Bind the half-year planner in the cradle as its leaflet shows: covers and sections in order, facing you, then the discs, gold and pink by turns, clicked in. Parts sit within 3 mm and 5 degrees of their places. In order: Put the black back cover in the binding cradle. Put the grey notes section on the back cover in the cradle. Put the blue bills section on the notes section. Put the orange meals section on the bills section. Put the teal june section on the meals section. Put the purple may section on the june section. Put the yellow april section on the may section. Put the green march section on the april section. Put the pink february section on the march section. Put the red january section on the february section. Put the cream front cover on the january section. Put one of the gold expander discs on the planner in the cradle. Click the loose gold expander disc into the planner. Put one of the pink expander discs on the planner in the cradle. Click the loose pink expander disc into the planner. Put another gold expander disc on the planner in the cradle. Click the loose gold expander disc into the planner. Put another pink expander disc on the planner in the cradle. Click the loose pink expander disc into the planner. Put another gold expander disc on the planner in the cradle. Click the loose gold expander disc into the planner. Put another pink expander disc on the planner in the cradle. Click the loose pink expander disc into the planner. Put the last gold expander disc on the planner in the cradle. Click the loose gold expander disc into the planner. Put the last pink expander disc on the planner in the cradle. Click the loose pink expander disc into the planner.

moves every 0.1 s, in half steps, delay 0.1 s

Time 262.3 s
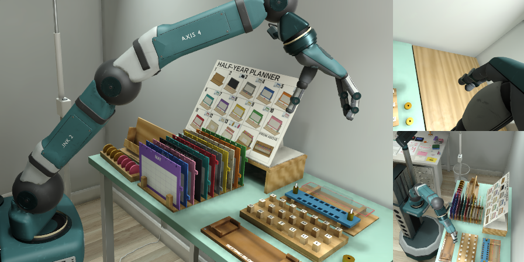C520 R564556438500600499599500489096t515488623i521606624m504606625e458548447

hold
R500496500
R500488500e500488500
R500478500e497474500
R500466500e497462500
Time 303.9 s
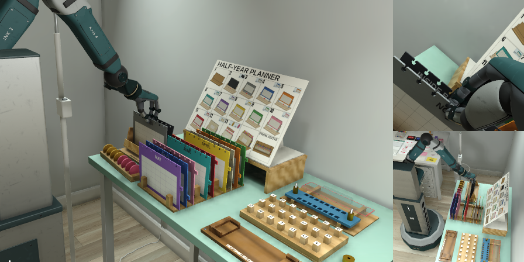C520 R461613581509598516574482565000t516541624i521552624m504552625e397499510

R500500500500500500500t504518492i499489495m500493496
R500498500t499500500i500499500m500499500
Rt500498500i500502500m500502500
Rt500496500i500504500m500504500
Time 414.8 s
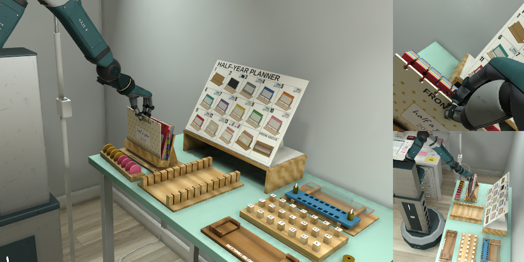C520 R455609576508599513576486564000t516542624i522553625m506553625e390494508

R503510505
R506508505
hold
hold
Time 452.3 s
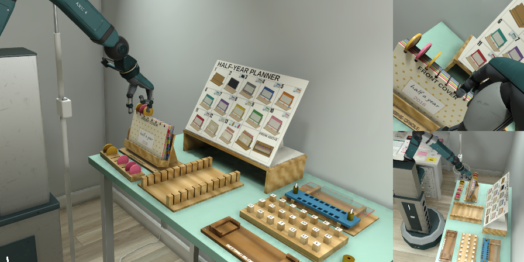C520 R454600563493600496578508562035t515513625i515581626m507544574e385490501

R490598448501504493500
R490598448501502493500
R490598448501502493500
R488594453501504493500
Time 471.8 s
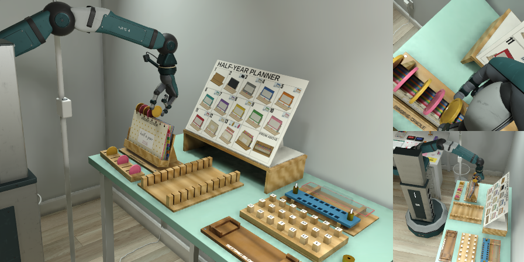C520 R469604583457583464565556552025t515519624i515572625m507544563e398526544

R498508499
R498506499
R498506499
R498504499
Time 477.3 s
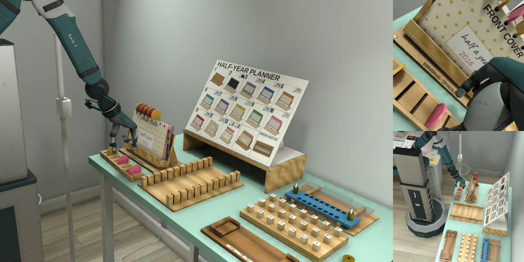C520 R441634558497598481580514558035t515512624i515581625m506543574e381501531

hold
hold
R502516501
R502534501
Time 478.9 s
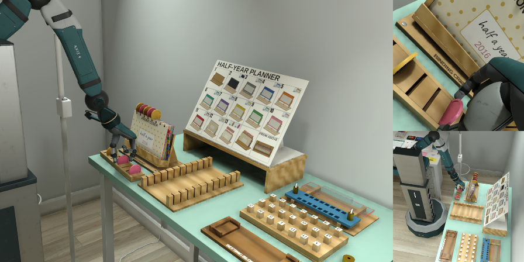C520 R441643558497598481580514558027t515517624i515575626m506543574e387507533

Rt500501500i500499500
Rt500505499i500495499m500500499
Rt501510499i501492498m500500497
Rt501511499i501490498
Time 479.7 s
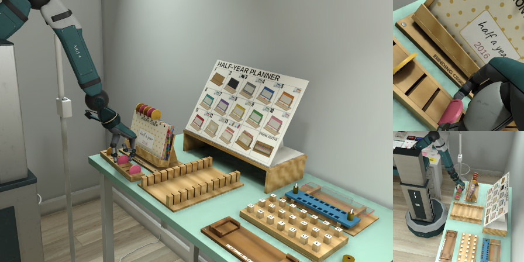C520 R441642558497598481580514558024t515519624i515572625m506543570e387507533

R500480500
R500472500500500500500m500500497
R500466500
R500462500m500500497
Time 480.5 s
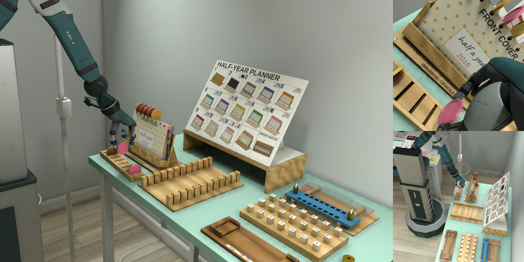C520 R441631558497598481580514558024t515519624i515572625m506543564e379500530

hold
R509474505
R519446512500498500500
R527428518
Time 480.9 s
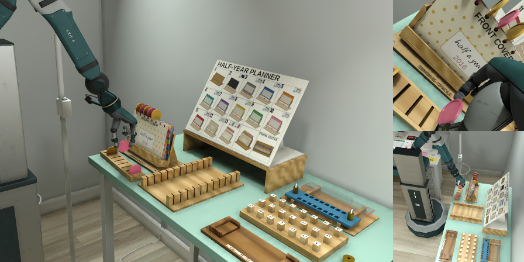C520 R442627559497598481580514558025t515519624i515572625m506544563e378499529

R531418519499498502500
R533414521499498502500
R534414522499498502500
R539420526499498502500
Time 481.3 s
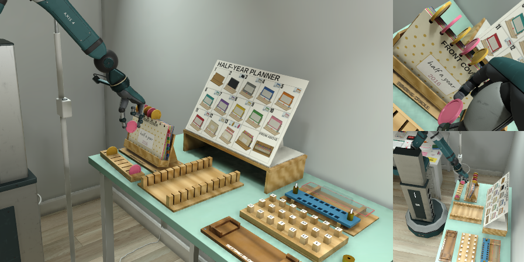C520 R449610563497598480579515560025t515519624i515572625m506544563e371494527

R549430532499496502500
R562454541499496502500
R573482548499496502500
R577510549499496502500
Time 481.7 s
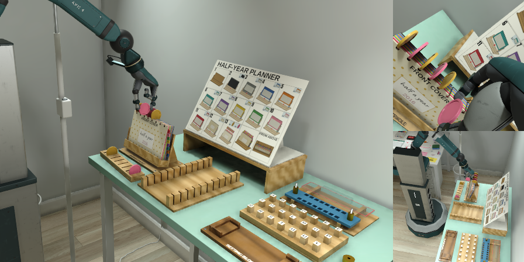C520 R460597570496598479577516561025t515519624i515572625m506544563e372495528

R570526545498496499500
R542530528
R513528509
R500516500
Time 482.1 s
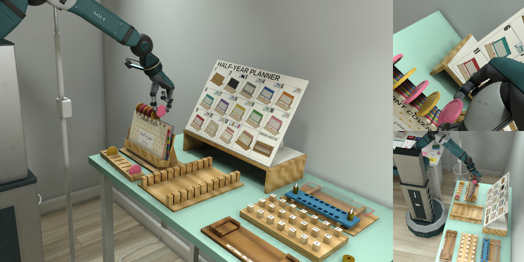C520 R472602578496597478576518563025t515519624i515572625m506544563e383504534

R498506499500500500500
hold
hold
R500502500
R498506499
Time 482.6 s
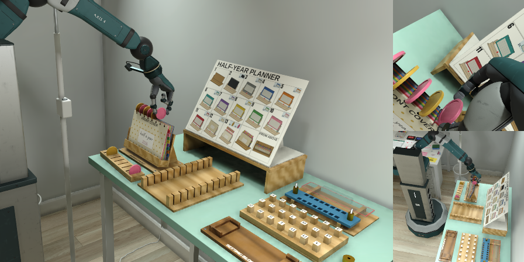C520 R472603578496597478576518563025t515519624i515572625m506544563e384505535

R498508499
R498508499
R498508499
R498508499
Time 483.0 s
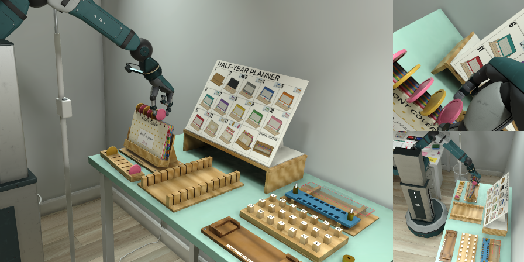C520 R472605577496597478576517563025t515519624i515572625m506544563e385506535

hold
hold
hold
R498504499t500505499i500495499
R498506499t500501500i500499500
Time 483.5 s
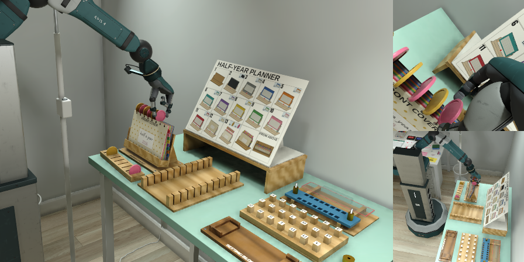C520 R472606577496597478576517563025t515519624i515572625m506544563e385506535

Rt500498500i500502500
R500502500t500496500i500504500
hold
Rt500498500i500503500m500500501
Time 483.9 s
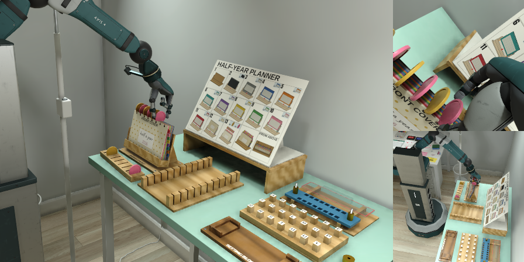C520 R472607577496597478576517563028t515517624i515575625m506544563e385506535

R500500500498500506500m500499505
R502500501494500513500m500498507
R502494501t500501500i500501500m500499507
R500484500t500507500i500494500m500501507
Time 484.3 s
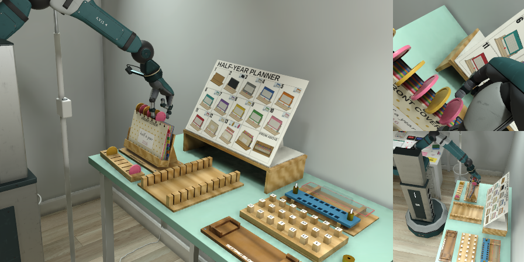C520 R472607577492597476575522563031t515514624i515577625m506543567e386507536

R497478497t500502500i500499500m500501505
R498480499t500507500i500494500m500501502
Rt500504500i500495500m500500501
R505498504i500495500
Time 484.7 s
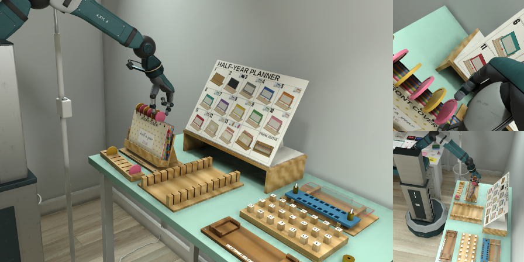C520 R471603577490596475575523562026t515518624i515575625m506544574e386507535

R505502504t500503500i500495500
R505504504t500503500
R502508501t500504500
R498512499t500501500
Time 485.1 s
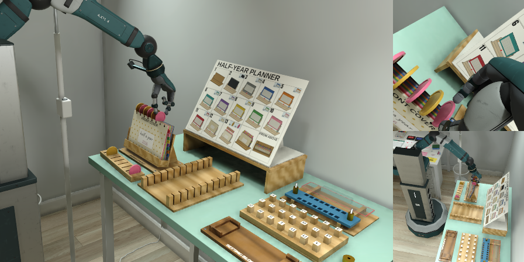C520 R472603578490596475574523562018t515523624i515568625m507543574e386507536

R497514497t501505499i501494499m500500499
R497516497499500502500m500500497
R497516497
Rm500500497
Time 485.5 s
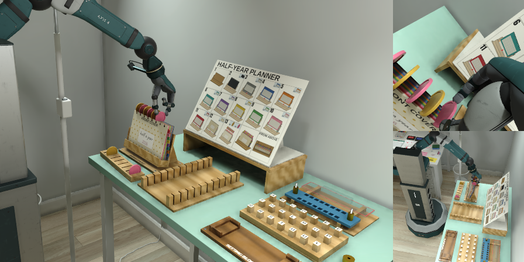C520 R472604578491596475575523563017t515524624i515568625m507543573e387508536

Rm500500498
hold
R497512497
R498502499
R502488501t501504499i500496499m500500499
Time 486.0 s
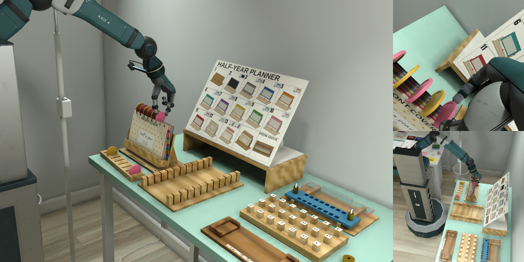C520 R472604578491596475574523563017t515523624i515568625m507543570e387508536

R503476503t500501500i500499500m500500499
R499466502t500498500i500503500m500500501
R479462500503502497500t499488501i500514501m500500502
R453462499507504495500t500488500i500515500
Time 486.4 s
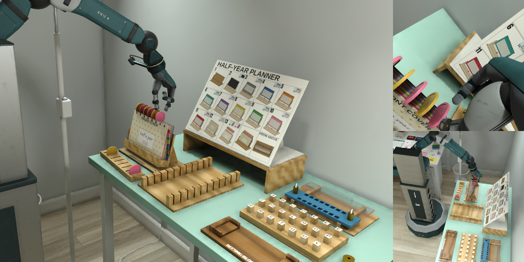C520 R472600578490596475574524562015t515525624i516566625m507543569e385507535

R426470496509506492500t500490500m500500503
R410478493511506491500t500495500m500500503
R405492493512506492500
R407508493511504494500
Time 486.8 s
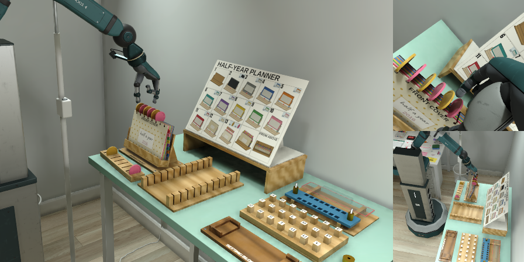C520 R456593577496598483578514561035t515513624i516581625m507543573e372496530

R425540495510504495500
R442568497508502497500m500500501
R456584499507502498500
R460588500505502497500
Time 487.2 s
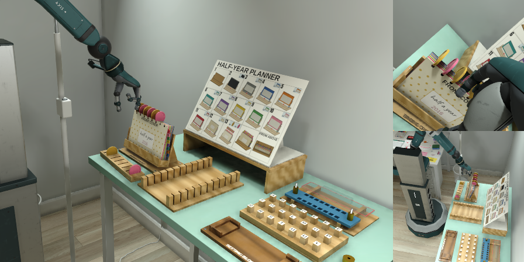C520 R441603576499599490580507560035t515512624i516581625m507543574e363491528

R462590498505500497500
R462590498505500497500
R462588498507502498500
R462584498
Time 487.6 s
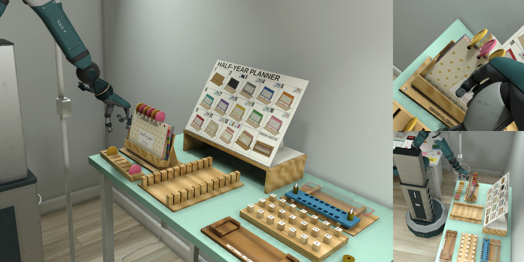C520 R434620576501600493580503559035t515512624i516581625m507543574e369495533

R470566498504500498500
R482544500
R490522499
hold
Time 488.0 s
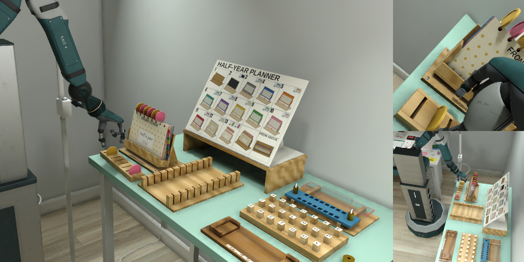C520 R428635576502600497581500559035t515512624i516581625m507543574e376501538

hold
hold
R499518502
R499536502501500498500
R500536500
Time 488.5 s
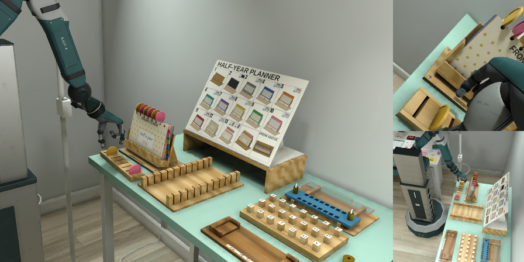C520 R428637576502600497581500559035t515512624i516581625m507543574e378502539

R500526500
R498516499
R498510499
R500504500
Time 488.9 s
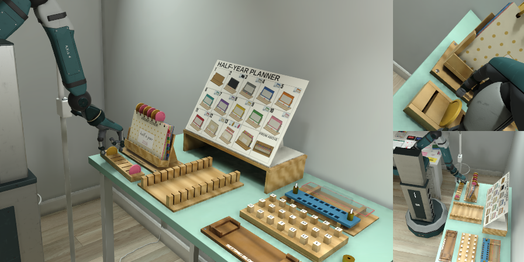C520 R427643576503600497581499559035t515512624i516581625m507543574e382507542

hold
Rt500505500i499495500
hold
Rt500505500i500495500
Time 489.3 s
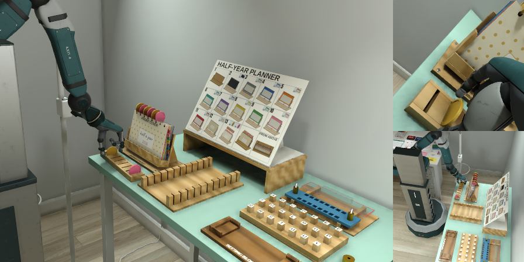C520 R428643576503600497581499559032t515514624i515579625m507543574e382507542

Rt500504500i500495500
Rt500499500i500495500
Ri500496500
Rt500501500i501500500
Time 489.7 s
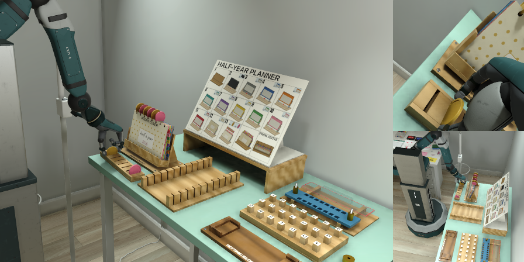C520 R427643576503600497581499559027t515516624i515574625m507543574e382507542

Rt501505500i501497500m500500499
Rt501510499i501493499m500500497
Rt501511498i501490498
Rm500500497
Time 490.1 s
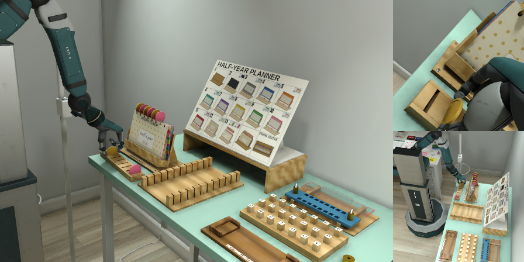C520 R427643576503600497581499559025t515518624i516573625m507543573e382507542

R500496500t501511498i501489498m500500497
R500490500m500500497
R500484500t500511499m500500497
R500480500m500500497
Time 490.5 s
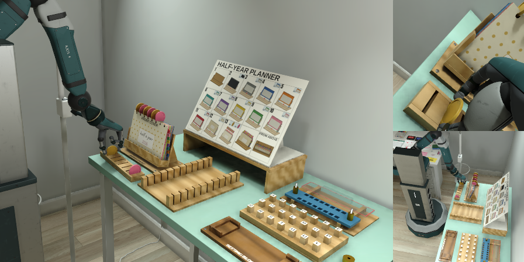C520 R428642576503600497581499559025t515518624i516572625m507543569e381506542

R500472500
R500466500m500500497
R500462500
R500462500
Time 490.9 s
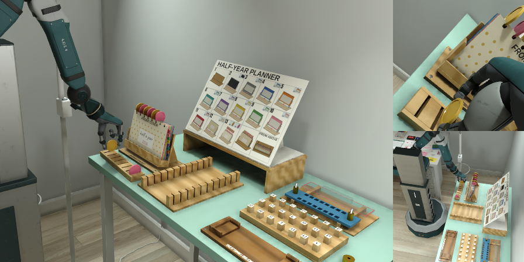C520 R428637576503600497581499559025t515518624i516572625m507544566e378502539

R500474500m500501498
hold
hold
hold
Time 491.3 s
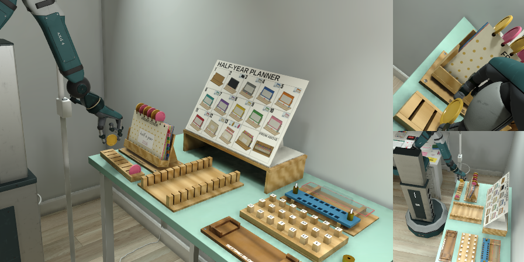C520 R427631576503600497581499559025t515518624i516572625m507544563e374499537

R514474499496500505500
R530444499493502508500
R543420500492502509500
R548412500489500509500
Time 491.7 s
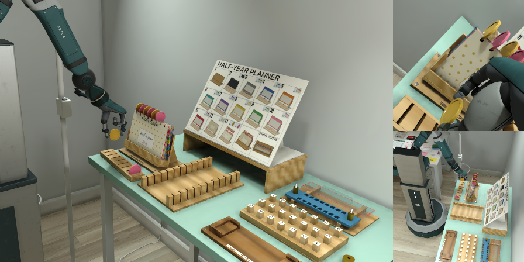C520 R430626576500600495581503558025t515518624i516572625m507545563e371496534

R551408500488500511500
R554408499489500512500
R558410498488500514500
R565418499487498515500
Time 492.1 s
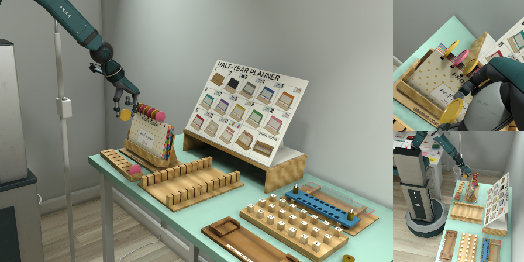C520 R441606575492599487581514558025t515518624i516572625m507545563e366492529

R584446499484498518500
R600476498483498522500
R609494497482496527500
R606504497482494527500
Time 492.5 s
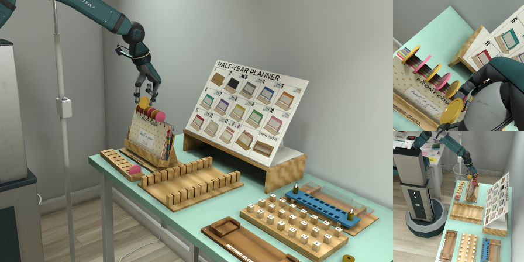C520 R457594575479595476577531556025t515518624i516572625m507545563e376499532

R589528496487496521500
R566552497492496515500
R532550496496498507500
R508536497
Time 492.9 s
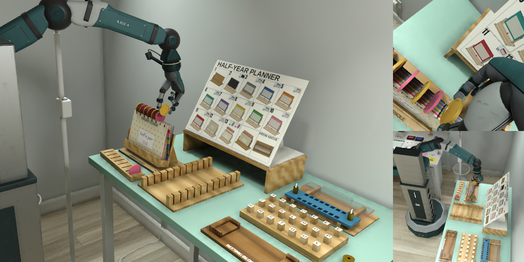C520 R477601574464587465567550554025t515518624i516572625m507545563e397521538

R497516497
hold
hold
R500502500500500500500
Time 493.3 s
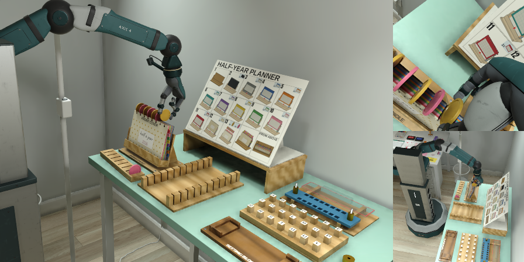C520 R477604573464587465568550554025t515518624i516572625m507545563e399524539

R500506497
R498508496
R497508497
R498508499
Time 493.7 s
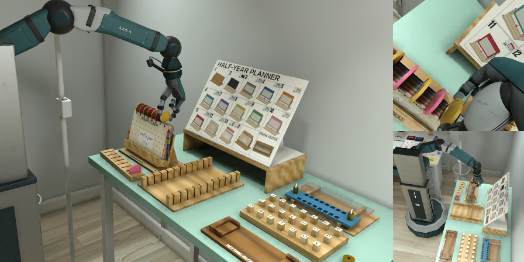C520 R476606573464587465567550554025t515518624i516572625m507545563e399524538

R500506500
R500504500
hold
hold
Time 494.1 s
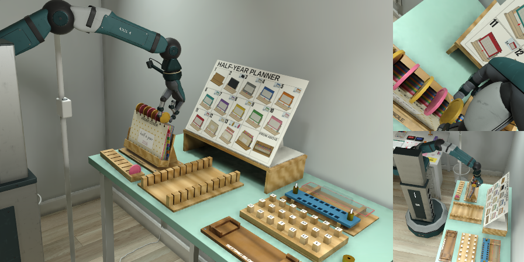C520 R476607573464587465568550554025t515518624i516572625m507545563e399524538

R498504499t501508499i500492499
R498506499t500503500i500497500
R498504499t500499500i500501500
R498502499t500497500i501503500
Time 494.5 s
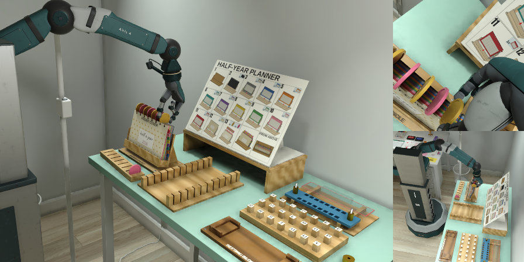C520 R476608572464587465568550554026t515518625i515573625m507545563e399524538

Rt500496500i500504500
hold
R500498500504498490500t500499500i500502500m500499503
R497498500507496480500m500500506
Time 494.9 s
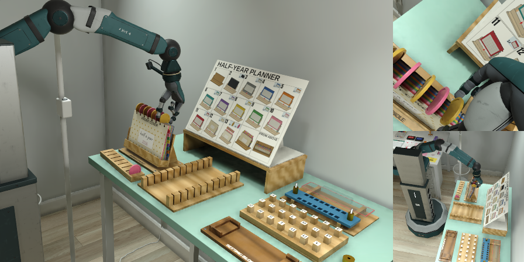C520 R476608572465587466568549555032t515514625i515577625m507544563e399524538

R493494499510494477500i500501500m500500506
R493494499508494475500t500501500m500500506
R496496499510494474500m500499505
R494496498508496475500m499500504
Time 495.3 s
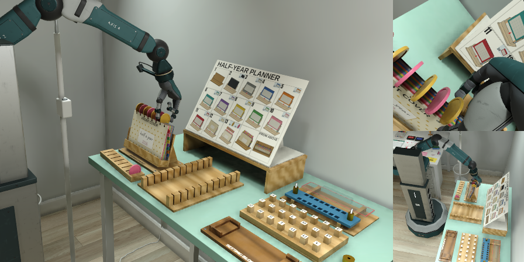C520 R476607572482594470573533560031t515515625i515578625m507544571e393514536

R496490499505498486500
R498484499t500506500i500494500
R500482500t500502500i500498500m500500501
R500480500500500500500t500507499i500493499m500500499
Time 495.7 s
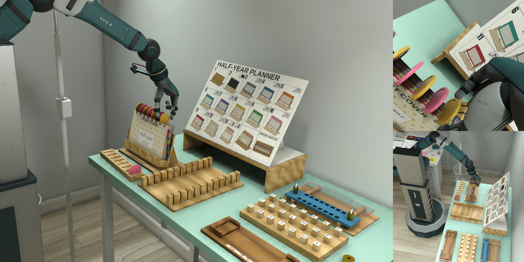C520 R476605572491596473574524562027t515517625i515575626m506544574e388509534

R500488500t500505500i500495500m500500501
R503498503
R505504504t500503500i500496500
R505504504t500504500i500496500
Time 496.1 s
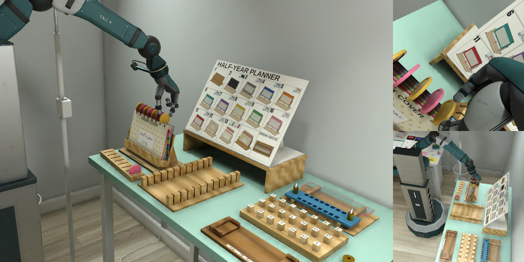C520 R476603573491596473574524562020t515523625i516571626m506544574e388508534

R502506501t500505499i500495499m500500499
R498512499t500505499i500495499m500500497
R497516497t501506499i501493499
R497518497m500500497
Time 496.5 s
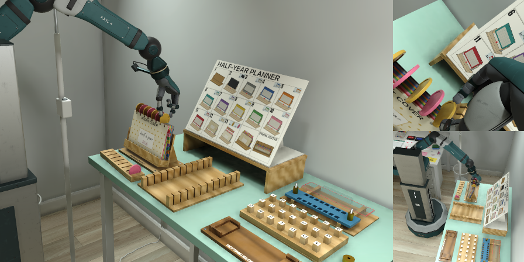C520 R477604573492596474574524562016t515525624i515568625m506544572e389509534

Rm500500497
Rt501507499i500494499
hold
hold
R498504499
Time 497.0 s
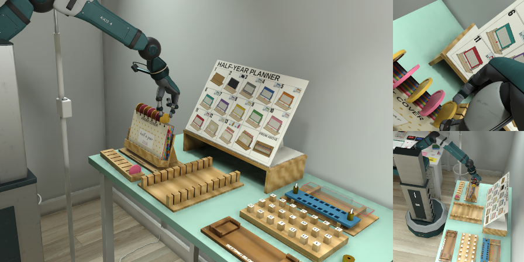C520 R477604573492596474574523562016t514524624i515567625m506544569e389509534

R502490501t502506499i501496499
R503478503t500501500i500499500
R499466502t500498500i500502500
R472460499503502497500t499490500i499510500m500500501
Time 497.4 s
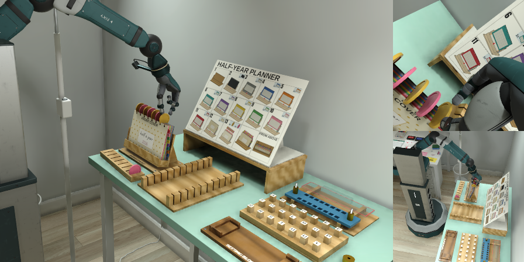C520 R477601573491596473574524562013t515527624i516565625m506544569e388508534

R443462495507504495500t500486500i500515500m500500502
R414468491509506492500
R399478488512506489500m500500504
R394500490512506489500
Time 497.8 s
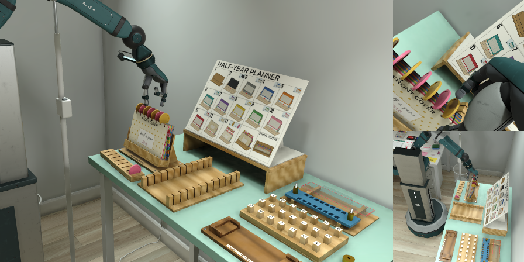C520 R463594572495598479577517561033t515514624i515580625m506544571e377499530

R399524491511504494500
R419558492510504495500m500500501
R439584494508502497500
R449598495505502497500
